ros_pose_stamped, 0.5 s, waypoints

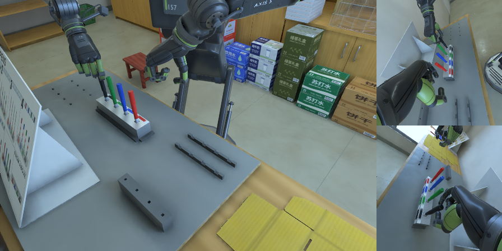R 418 -183 960, 2 5 -100, 65 76 5, 10, tips 17 29 106, 19 63 108, 7 44 63, -10 43 56, -23 42 52. L 477 81 1020, 0 0 -100, -3 100 0, 17, tips 17 -25 107, 17 -70 108, 7 -44 74, -10 -40 66, -22 -39 60. Base. Camera 981 314 1361, -71 -26 -66, -32 95 -3
right_pose: {position: {x: 0.4181, y: -0.1830, z: 0.9595}, orientation: {x: 0.348, y: 0.937, z: 0.026, w: 0.002}}
right_gripper: {position: 0.0100}
right_thumb: {thumb_x: 0.0170, thumb_y: 0.0287, thumb_z: 0.1065}
right_index: {index_x: 0.0193, index_y: 0.0629, index_z: 0.1085}
right_middle: {middle_x: 0.0067, middle_y: 0.0445, middle_z: 0.0635}
right_ring: {ring_x: -0.0100, ring_y: 0.0429, ring_z: 0.0563}
right_little: {little_x: -0.0227, little_y: 0.0416, little_z: 0.0516}
left_pose: {position: {x: 0.4773, y: 0.0806, z: 1.0195}, orientation: {x: 0.013, y: -1.000, z: 0.000, w: 0.001}}
left_gripper: {position: 0.0171}
left_thumb: {thumb_x: 0.0173, thumb_y: -0.0246, thumb_z: 0.1067}
left_index: {index_x: 0.0169, index_y: -0.0695, index_z: 0.1080}
left_middle: {middle_x: 0.0065, middle_y: -0.0440, middle_z: 0.0745}
left_ring: {ring_x: -0.0102, ring_y: -0.0397, ring_z: 0.0664}
left_little: {little_x: -0.0217, little_y: -0.0386, little_z: 0.0598}
base: {forward: 0.0000, left: 0.0000, turn_left: 0.000}

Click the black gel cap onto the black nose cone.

right_pose: {position: {x: 0.4029, y: -0.1822, z: 1.0224}, orientation: {x: 0.348, y: 0.937, z: 0.025, w: 0.002}}
right_gripper: {position: 0.0173}
right_thumb: {thumb_x: 0.0169, thumb_y: 0.0238, thumb_z: 0.1060}
right_index: {index_x: 0.0175, index_y: 0.0697, index_z: 0.1072}
right_middle: {middle_x: 0.0058, middle_y: 0.0438, middle_z: 0.0731}
right_ring: {ring_x: -0.0099, ring_y: 0.0393, ring_z: 0.0643}
right_little: {little_x: -0.0210, little_y: 0.0395, little_z: 0.0594}
left_pose: {position: {x: 0.4702, y: 0.0809, z: 1.0256}, orientation: {x: 0.013, y: -1.000, z: 0.001, w: 0.003}}
left_gripper: {position: 0.0172}
left_thumb: {thumb_x: 0.0172, thumb_y: -0.0245, thumb_z: 0.1067}
left_index: {index_x: 0.0166, index_y: -0.0696, index_z: 0.1080}
left_middle: {middle_x: 0.0065, middle_y: -0.0440, middle_z: 0.0746}
left_ring: {ring_x: -0.0102, ring_y: -0.0398, ring_z: 0.0665}
left_little: {little_x: -0.0212, little_y: -0.0391, little_z: 0.0594}
base: {forward: 0.0003, left: 0.0002, turn_left: 0.001}
